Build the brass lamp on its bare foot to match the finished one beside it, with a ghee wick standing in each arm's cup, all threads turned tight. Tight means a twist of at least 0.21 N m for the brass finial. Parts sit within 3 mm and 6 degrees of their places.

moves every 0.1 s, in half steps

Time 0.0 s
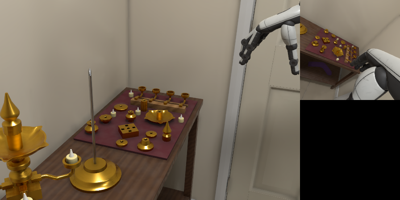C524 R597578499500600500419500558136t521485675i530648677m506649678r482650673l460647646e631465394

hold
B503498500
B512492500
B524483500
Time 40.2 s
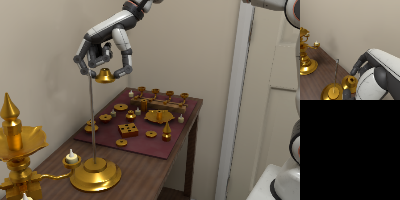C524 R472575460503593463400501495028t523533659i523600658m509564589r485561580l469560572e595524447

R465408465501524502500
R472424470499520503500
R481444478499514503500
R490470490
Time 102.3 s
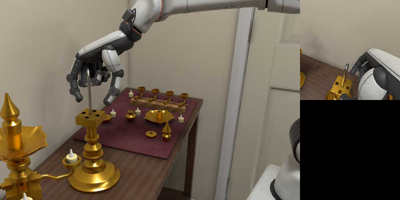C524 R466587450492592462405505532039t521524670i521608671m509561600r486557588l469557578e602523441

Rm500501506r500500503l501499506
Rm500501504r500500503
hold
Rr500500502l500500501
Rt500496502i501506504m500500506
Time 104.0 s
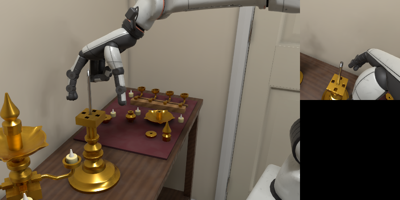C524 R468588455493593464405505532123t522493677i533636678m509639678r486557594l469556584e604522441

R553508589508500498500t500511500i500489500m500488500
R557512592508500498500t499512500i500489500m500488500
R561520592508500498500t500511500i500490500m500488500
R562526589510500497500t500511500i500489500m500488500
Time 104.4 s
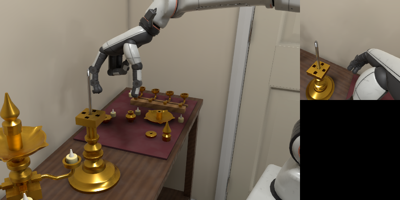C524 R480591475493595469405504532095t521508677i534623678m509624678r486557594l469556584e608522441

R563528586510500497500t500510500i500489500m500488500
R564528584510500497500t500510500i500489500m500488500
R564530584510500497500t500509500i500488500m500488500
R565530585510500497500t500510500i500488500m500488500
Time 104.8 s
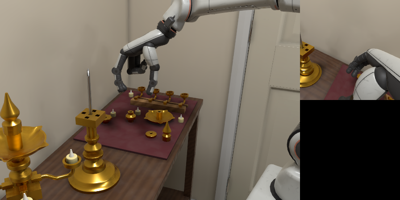C524 R494598494494597475405503533068t521520677i534609678m509609678r486557594l469556584e610522441

R562530585510500497500t500510500i500487500m500488500
R564530584510500497500t500510500i500494500m500495500
R564530584510500497500t500510500i500494500m500495500
R563530582510500497500t500501499i500497499
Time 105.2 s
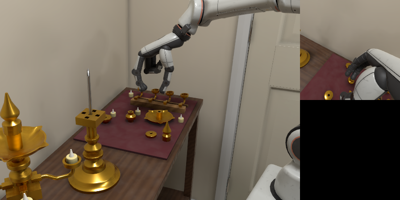C524 R507604513495598481405502533045t521532677i534598678m509599678r486557594l469556584e609522443

R564532584510500497500t501510498i499491498m500492498r500500498l501500498
R565532585510502497500t500503500i500499500m500498500r499500500l501500500
R562530585510502497500
R562530585510500497500t499499500i500502500m500501500r500500501
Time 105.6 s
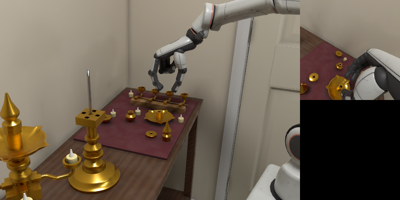C524 R521611532496599487406501533036t522537676i533594678m509594678r486557593l470556584e607523449

R565532585511500496500t499501500i500501500m500501500
R565530585510500497500
R564530584510500497500
R564532584510502497500
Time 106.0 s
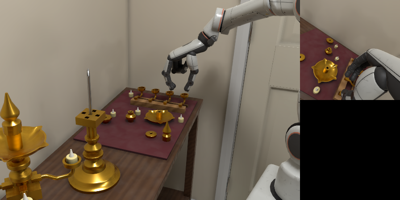C524 R535618551498600494406500533036t521538676i533595678m509595678r486557594l470556584e606524458

R560530581510502497500
R548522563508500498500
R535514543508500498500
R516506521
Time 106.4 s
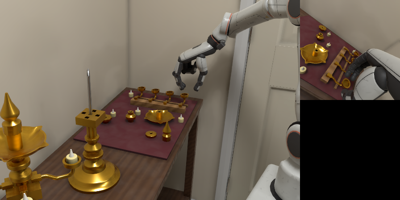C524 R545624565499600499406500533036t521538676i533595678m509595678r486557594l470556584e606527467

R506500506
hold
hold
hold
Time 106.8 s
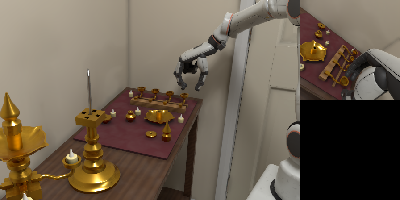C524 R546624566500600500406500534036t521538676i533595678m509595678r486557594l470556584e606527467

hold
R498498496
hold
hold
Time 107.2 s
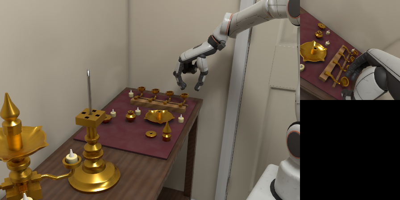C524 R546624566500600500406500534036t521538676i533595678m509595678r486557594l470556584e606527467

R499500498
hold
hold
R487518505
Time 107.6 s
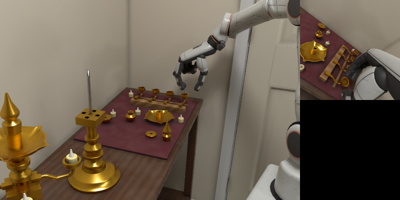C524 R545624566500600500406500534036t521538676i533595678m509595678r486557594l470556584e606527467

R474536512500502500500
R478546510
R490540503
R499522498
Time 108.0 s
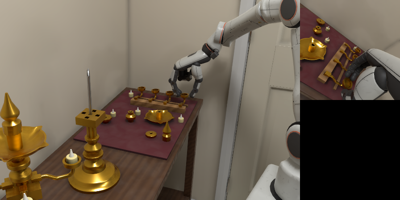C524 R541633568500600500406500534036t521538676i533595678m509595678r486557594l470556584e603529472

hold
hold
hold
Rt500502500i500498500m500498500
Rt500504500i500496500m500495500
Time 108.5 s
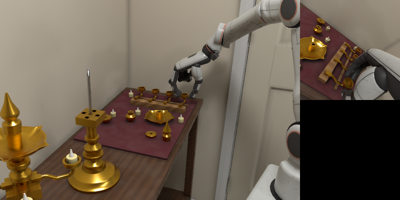C524 R541634568500600500406500534035t521538676i533595678m509595678r486557594l470556584e603529472

Rt500504500i500496500
Rt500504500i500495500m500495500
Rt500499500i500495500m500501500
Rt500501500i501500500m500499500
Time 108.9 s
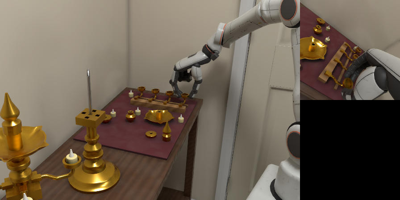C524 R541634568500600500406500534029t521540677i534590678m509591678r486557594l470556584e603529472

Rt501512497i499496499m500495498r500500498l500500499
Rt502524493i499492497m499489496r500500496l500500496
Ri498490497r500500496l501500496
Rt502522494i498489497m499488496r500500496l501501496
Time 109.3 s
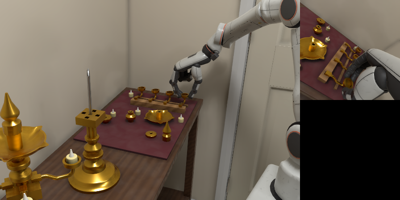C524 R541634568500600500406500534026t521543676i534590678m509591678r486557590l470556581e603529472

Rr500500496l501501496
Rr500500496
Rr500501496l500501497
R500496500r500501496l500501497
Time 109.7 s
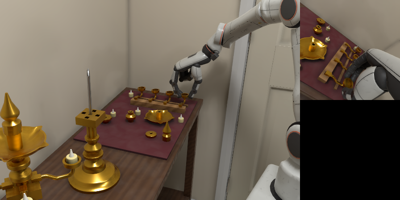C524 R541634568500600500406500534026t521543676i533589678m508590678r486557585l470557577e603529472

R500486500
R502476499r499501497l500501497
R502470499t502525492i498488496m500487495r499501497
R502466499t502528491i498486495m500486494r499502498l500501498
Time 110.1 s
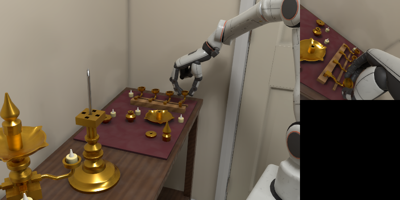C524 R541630568500600500406500534026t521543676i533589678m509590678r486558581l469558573e604529470

R498454496r500502498l500501499
R494442489m499485494r500502499
R474444460t503530490r500502499
R453452430
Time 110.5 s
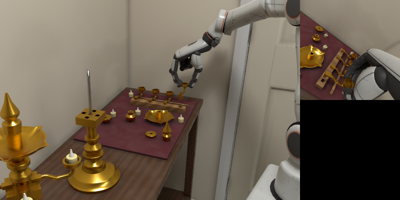C524 R539620565500600500406499535025t521543676i533588678m508590678r486560580l469559573e605527465

R441460412501500502500
R442464413
R440464410
R440464410
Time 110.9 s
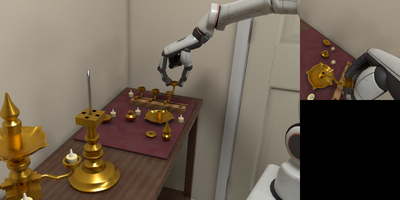C524 R526612546499600501406499535025t521543676i533589678m508590678r486561580l469560572e607523451

R441466412499498503500
R439464413
R442466413501500502500
R442466413
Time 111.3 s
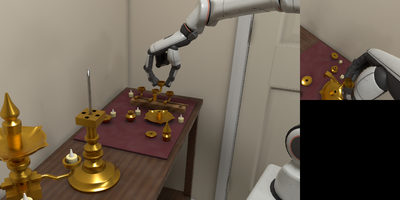C524 R513605527498600502406498535025t521543676i533589678m508590678r486561580l469560572e611522441

R442466413499500503500
R441464412
R441466412499498503500
R441466412
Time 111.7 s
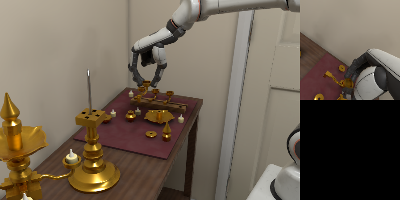C524 R500597508498600503406497534025t521543676i533589678m508590678r486561580l469560572e615522437

R442466413499500503500
R442464413500500504500
R442466413
R441464412
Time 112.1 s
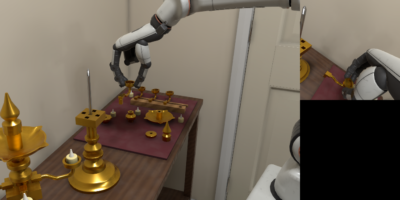C524 R486590489496600504406495534025t521543676i533589678m508590678r486561580l469560572e615522437

R442466413
R443468417499498503500
R457476434
R469480451499500503500
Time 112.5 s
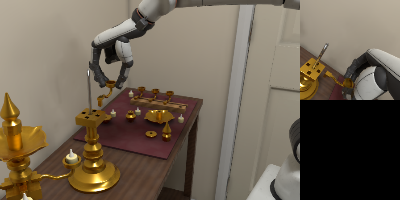C524 R474584471495600504406494534025t521543676i533589678m508590678r486561580l469560572e610522439

R485488476
hold
hold
hold
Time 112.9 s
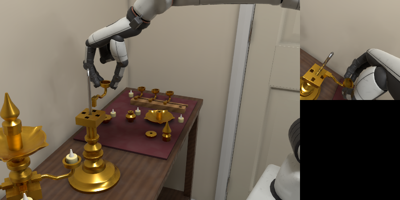C524 R472582468495600504406494534025t521543676i533589678m508590678r486561580l469560572e609522439

hold
hold
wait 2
R504498503
hold
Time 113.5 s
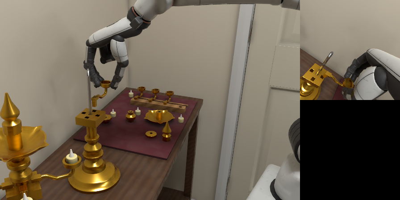C524 R472582469495600504406494534025t521543676i533589678m508590678r486561580l469560572e609522439

hold
R503498501
hold
R502498499502498499500
R500500496504498498500
R497502495505498497500
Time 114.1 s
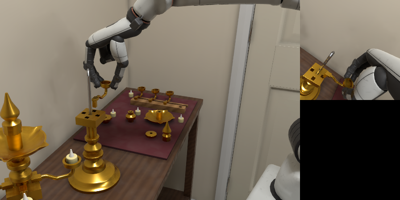C524 R472583468496600506406494533025t521543676i533589678m508590678r486561580l469560572e609522439

R499506494505500497500
R500508496504500498500
R501508497504500498500
R501506497505500497500
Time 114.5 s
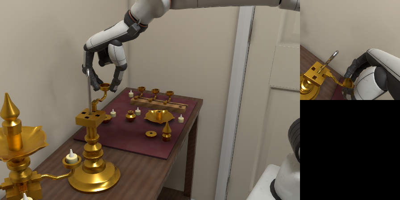C524 R472585467498600509406495533025t521543676i533589678m508590678r486561580l469560572e608522439

R501504497
R502502499503500501500
R504502500
R504502500
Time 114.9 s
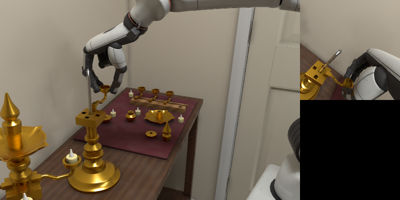C524 R472586467498599511406494533025t521543676i533589678m508590678r486561580l469560572e608522439

R503502501
R501502502
hold
hold
hold
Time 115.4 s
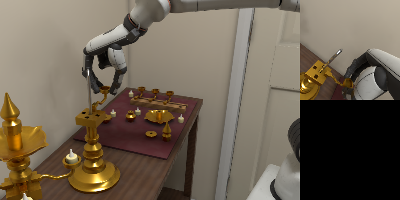C524 R472586467498599511406494533025t521543676i533589678m508590678r486561580l469560572e608522439

R502500499502500499500
R502504499504500498500
R502510499504500498500
R502512499504500500500
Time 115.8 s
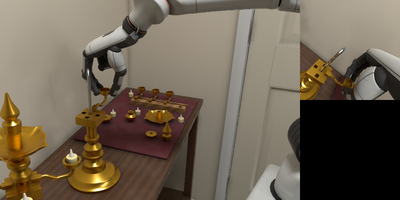C524 R472588467499599513406495532025t521543676i533589678m508590678r486561580l469560572e607522439

R502510499
R503508501
R503506501
R503504501i498486496m500484493
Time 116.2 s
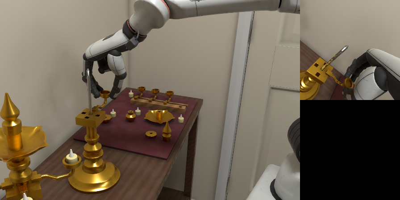C524 R472590467499599514406494532025t521543676i533588677m508590678r486561580l469560572e607522439

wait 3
R502502499t501515496i499493498m500492497
Rt500501500i499500500m500499500
Rt500499500i500501500m500501500
Rt500499500i500502500m500502500
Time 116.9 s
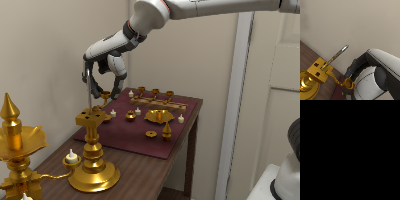C524 R472590467499599514406494533028t520541677i533589678m509591679r486561580l469560572e607522439

Rt500499500i500502500
Rt500498500i500503500m500502500
Rt501497500i500503500m500503500
hold
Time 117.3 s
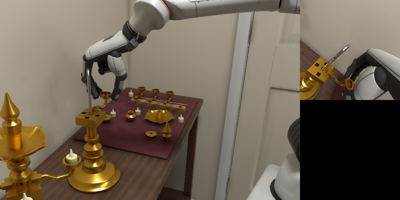C524 R472590467499599514406494532033t520539677i533592678m509594679r486561580l469560572e607522439

Rt501499500i500502500m500502499r500498503l500499502
Rm500500499r500495505l501497507
R504500503499502498500r500498509l500498505
R509502504496508500500i500501500r500499505l501498507
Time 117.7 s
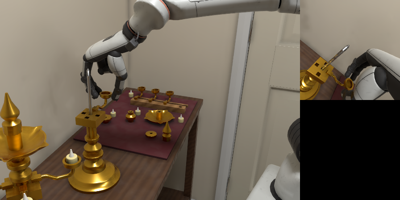C524 R472591467499599514406495533036t521537677i533594678m509596678r486557585l469557578e607522439

R515502503493514499500r500500503l501499506
R521502500491518500500r500500503
R522502495489522501500r500500503
R526502488487524500500r500500503
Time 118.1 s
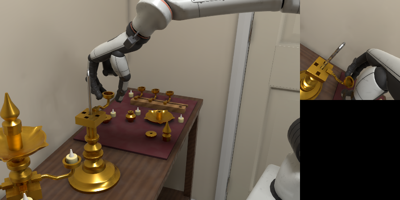C524 R475592466500600507411497545037t521537677i534595678m509596678r486557590l470556584e609522439

R528498485489526501500r500500503
R528498480491528500500
R526498477495528498500r500500502
R524498473497528499500
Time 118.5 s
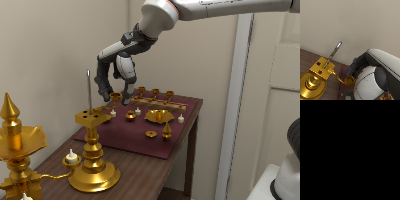C524 R481592462500600500422500563037t521537677i534595678m509596678r486557593l470556584e613522438

R522498470500530500500
R520500469502530499500
R516500466501528497500
R515500465499528498500
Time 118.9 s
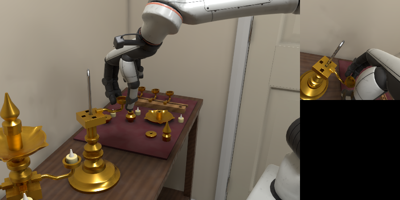C524 R485592455499600500439499579037t521537677i533595678m509596678r486557593l470556584e613522438

R510500465499530498500
R508498464501530497500m500499500
R504500461500530496500
R501500461498528496500
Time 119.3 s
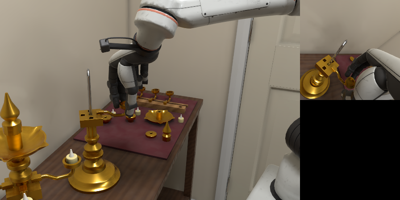C524 R487591447499600501459499591036t521537677i533595678m509595678r486557593l470556584e607522437

R498502462499528498500
R497500465499528498500
R494500469499526498500
R492500473499522498500
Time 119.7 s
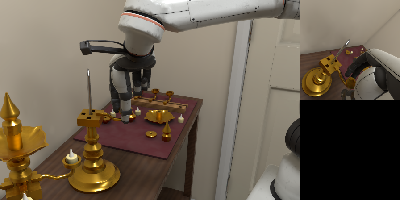C524 R486591440499600500479499598036t521537677i533595678m509595678r486557593l470556584e598523434

R493500479499518498500
R497500486499512498500
R499500494499506498500
R501498502
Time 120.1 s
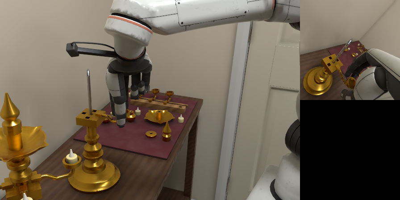C524 R485592436500600500489500599036t521537677i534595678m509595678r486557593l470556584e592525432

R503498505
R505500504
hold
hold
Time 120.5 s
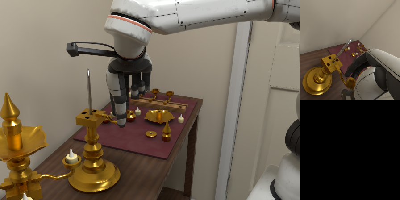C524 R485592437500600500489500599036t521537677i533595678m509595678r486557593l470556584e593525432

hold
R501470502
R501440502
R505416504500494500500l500500501
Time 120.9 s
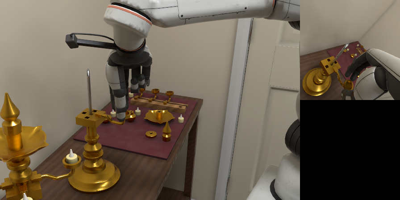C524 R485586437500600500489500599036t521537677i533595678m509595678r486557593l470556584e593525432

R509414516500486500500
R518454550500480500500
R528502585500478500500
R535530602498478501500
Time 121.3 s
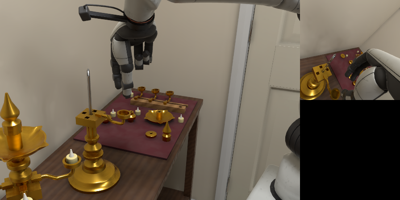C524 R488576447501600500476500597036t521537677i533595678m509595678r486557594l469556585e601523435

R538534603499476503500
R538536603501478502500
R537536601503480501500
R536538603503478501500
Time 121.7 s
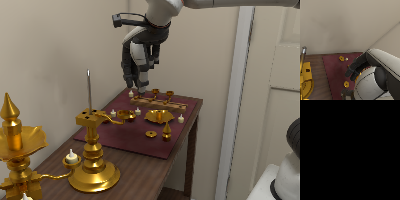C524 R496584469501600499460501591036t521537677i533595678m509595678r486557594l469556585e616522438

R535536602502478504500
R538538603502478504500
R537536601502480504500
R538538603503480501500
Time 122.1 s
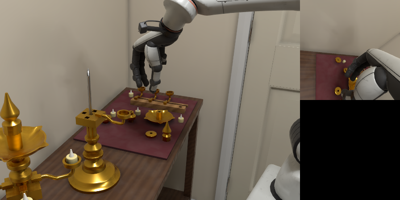C524 R503592490500600499445501583036t521537677i533595678m509595678r486557594l469556585e623522435

R536538603503478501500
R535538602504478503500
R538538603504480503500
R538538603501480502500
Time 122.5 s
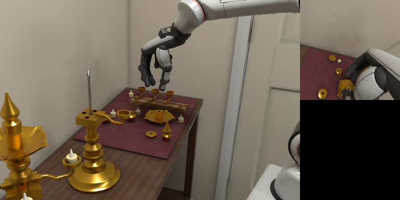C524 R510600511500600499431501573036t521537677i533595678m509595678r486557594l469556585e620522434

R537540605501478502500
R536540603504478503500
R537538601504480503500
R537538601503480501500
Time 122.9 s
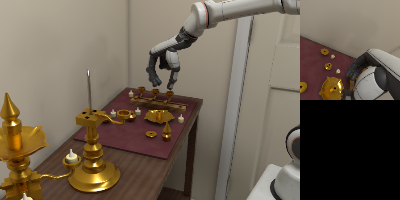C524 R517608534500600499420500560036t521537677i533595678m509595678r486557594l469556585e611522442

R537540601501480502500
R538540603501478502500
R536538599503478501500
R536538599503480501500
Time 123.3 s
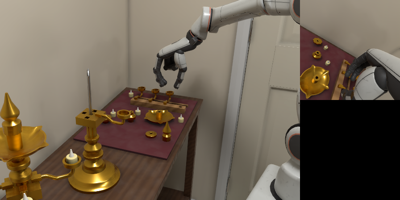C524 R524617556500600499411500545036t521537677i533595678m509595678r486557594l469556585e603525459

R534536591501480502500
R528528576503484501500
R520520553503490501500
R511508524502494499500
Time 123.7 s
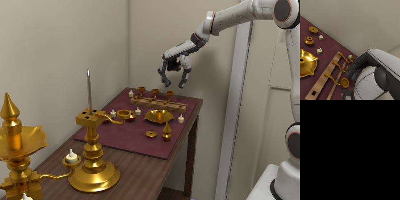C524 R530623572500600499406500534036t521537677i533595678m509595678r486557594l469556585e600531475

R504502507
hold
R501498497
hold
